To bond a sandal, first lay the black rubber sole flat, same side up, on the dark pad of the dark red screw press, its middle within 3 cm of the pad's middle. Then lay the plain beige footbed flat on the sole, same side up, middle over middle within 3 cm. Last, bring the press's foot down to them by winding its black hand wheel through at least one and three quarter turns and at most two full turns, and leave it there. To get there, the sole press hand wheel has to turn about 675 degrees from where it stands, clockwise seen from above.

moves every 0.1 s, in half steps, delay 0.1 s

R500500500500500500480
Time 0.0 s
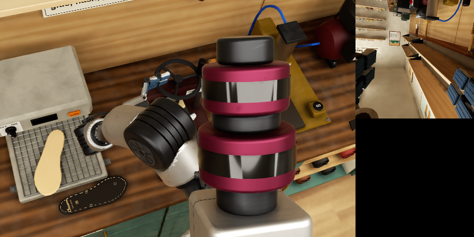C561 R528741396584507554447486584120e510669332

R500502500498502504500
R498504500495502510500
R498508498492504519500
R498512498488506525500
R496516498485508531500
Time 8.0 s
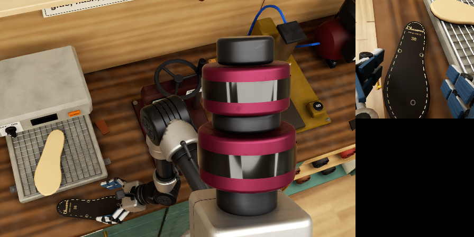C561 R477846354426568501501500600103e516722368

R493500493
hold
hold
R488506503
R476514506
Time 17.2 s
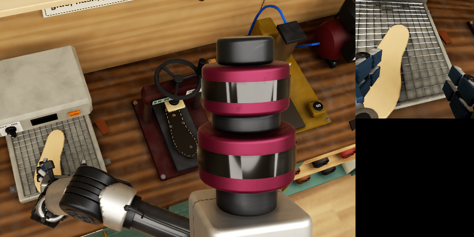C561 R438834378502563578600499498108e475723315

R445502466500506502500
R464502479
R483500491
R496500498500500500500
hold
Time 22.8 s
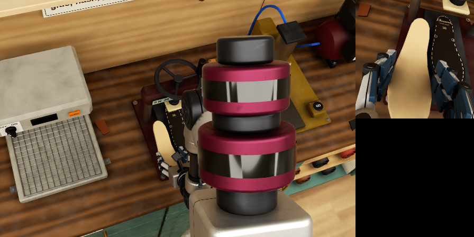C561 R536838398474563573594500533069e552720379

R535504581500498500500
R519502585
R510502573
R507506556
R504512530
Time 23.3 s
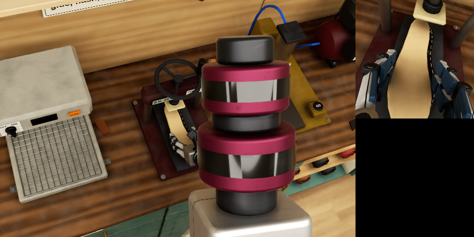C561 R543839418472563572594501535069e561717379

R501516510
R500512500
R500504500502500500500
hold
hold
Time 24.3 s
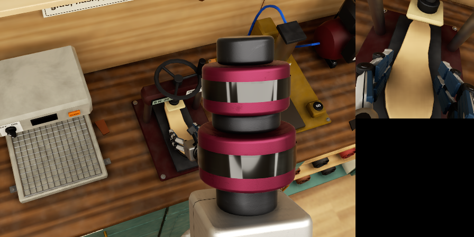C561 R543842421472563573594500535086e561719380

hold
hold
hold
R500498500
R502482496
R503464494
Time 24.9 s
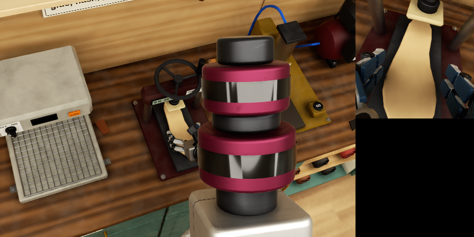C561 R544841421472563573594500535100e561718380

R507438489
R509418487500502500460
R515402491500508500460
R518400497500514500460
R522398502502518500460
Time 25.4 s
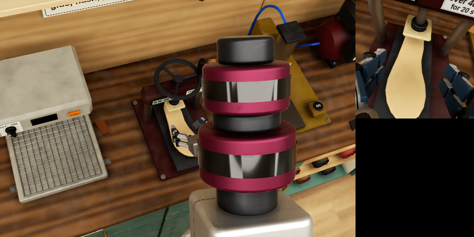C561 R546822418475563574595500531090e562697374

R525398506502520500466
R525398506502520500500
R525398508500520500500
R524400518500520500500
R519406533502520500500
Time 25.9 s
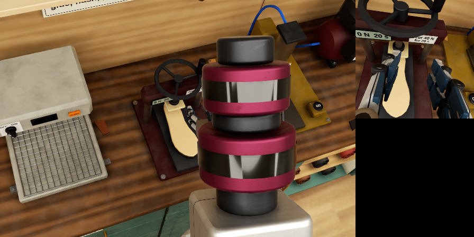C561 R553795419489562577599500514052e560671359

R507428556502514500500
R494454575500508500500
R489482583
R484496578
R486504555502498500500
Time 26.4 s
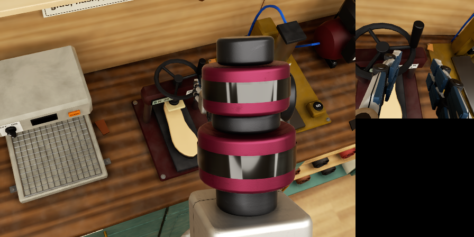C561 R553782436496562578600500505052e557667355

R491502535
R497502514
hold
hold
R500500500
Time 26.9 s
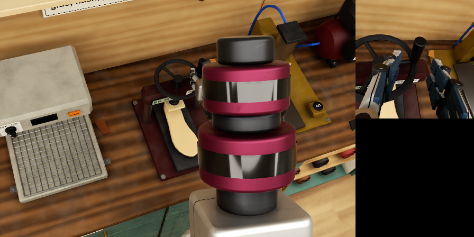C561 R551782442495562579600500506052e557668357

R500500504500500500492
R500504520
R499510538
R496514554
R495514563
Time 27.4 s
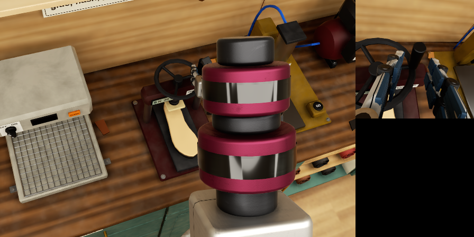C561 R551784450495562579600500506044e556672360

R496512552
R499508536
R499502516
hold
hold
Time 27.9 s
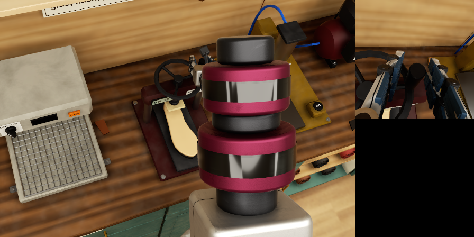C561 R550786458495562579600500506044e556677363

R500500500500500500470
hold
hold
hold
hold
hold
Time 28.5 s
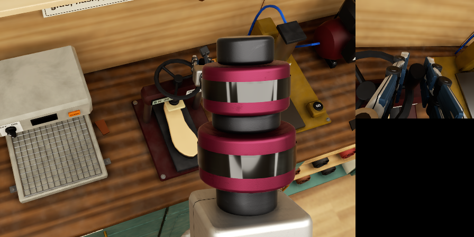C561 R550786458495562579600500506021e556677363

hold
hold
R502500498500500500492
R505500484
R509500463500502500500
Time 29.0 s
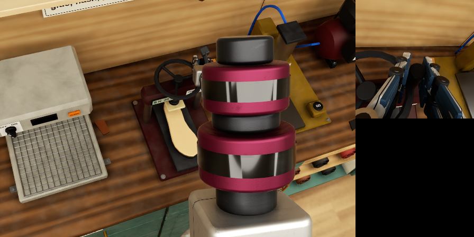C561 R550786458495561579600500506021e556677363

R507500433
R499500412498498500500
R480500403496492500500
R462500409496490498500
R443500418496486500500
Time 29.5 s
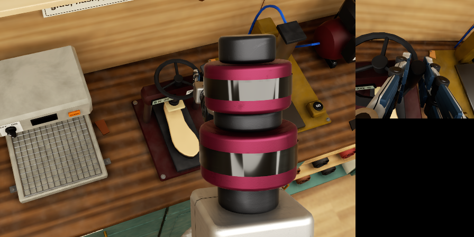C561 R548786439495561579600499507022e554670358

R426500432498480502500
R412500453496478500500
R400500476494478498500
R396500509496478500500
R403500538498480502500
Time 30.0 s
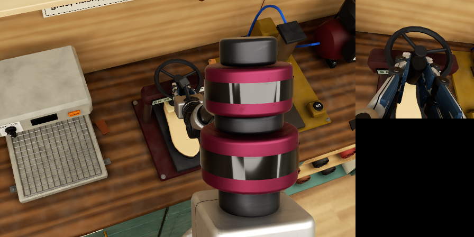C561 R528786430483562577598500521022e545669355

R419500565500484500500
R434500578
R453500590504494502500
R470500601504496504500
R496500603504500504500
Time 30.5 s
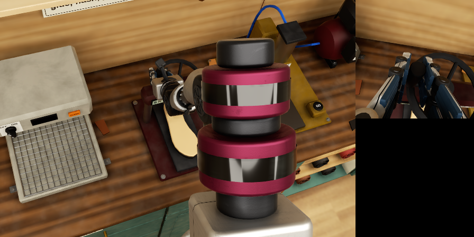C561 R514786451479563575596500527021e540675359

R518500601504504500500
R542500593506506502500
R561500583504510500500
R579500562502512500500
R591500539502514498500
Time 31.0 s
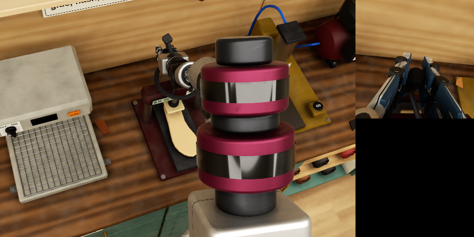C561 R523786470484562577598501520021e545684367

R599500512502514500500
R601500484500514500500
R593502454500512500500
R579502433498508498500
R561502417496506498500
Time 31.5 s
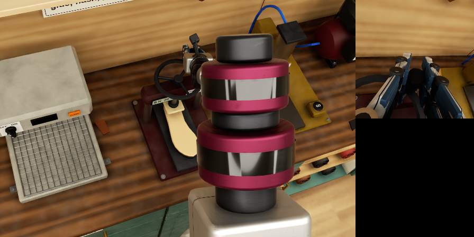C561 R546785466494560580600500508021e554681366

R544502406496504498500
R520502400
R502504398496498498500
R480504399496494500500
R462504405496490498500
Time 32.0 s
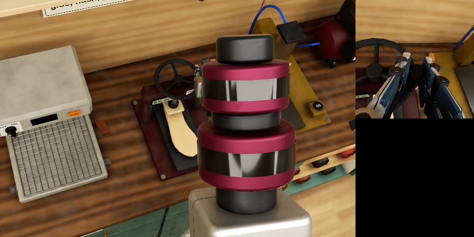C561 R550785443495560580600500506021e556671359

R445504416496486500500
R430504428494482500500
R414504449494478500500
R401504472494476500500
R400504506494478500500
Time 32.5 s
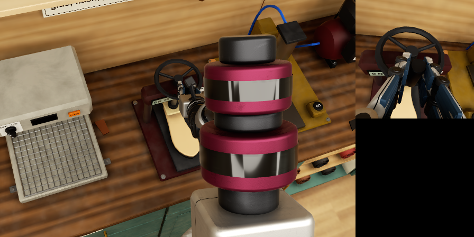C561 R533785430485560578598500519022e547668355

R406502534496482500500
R417502559500484502500
R430502578504486502500
R455502590
R474500600504496502500
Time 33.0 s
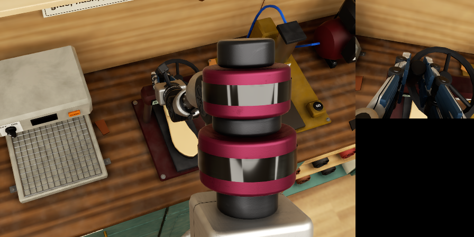C561 R514786446478563575596500528022e540674358

R497500605504502502500
R518500599504506502500
R542500591504510500500
R559500577502510500500
R579500562504510500500
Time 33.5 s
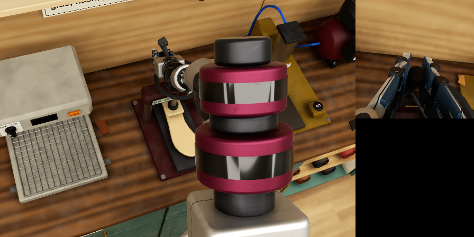C561 R520786466483563576598501521021e543683366

R594500542504512500500
R593502514502512500500
R586502493500510498500
R562502479500506498500
R540502479500504500500
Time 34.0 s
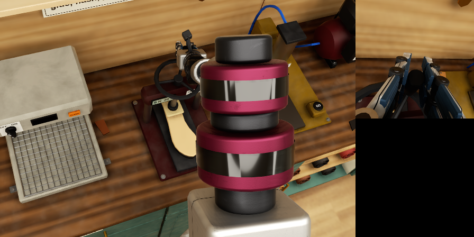C561 R539785471491561579599500511021e551684367

R521502484
R511502489
hold
hold
R502498498500500500500
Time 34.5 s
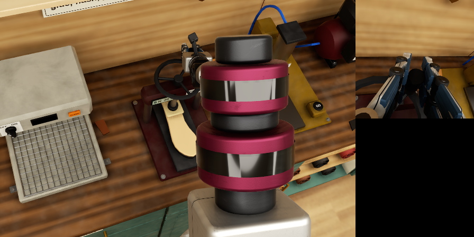C561 R541785470492561579599501510020e552683367

hold
hold
hold
R500500500
hold
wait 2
